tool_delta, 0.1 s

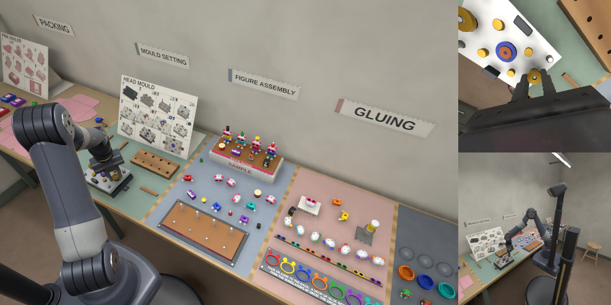R -466 861 649, 1 100 0, 85 -1 52, 27. Base. Camera 1736, 0 74 67, 100 0 0

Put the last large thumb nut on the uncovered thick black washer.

R500500500500500533473 B500500500
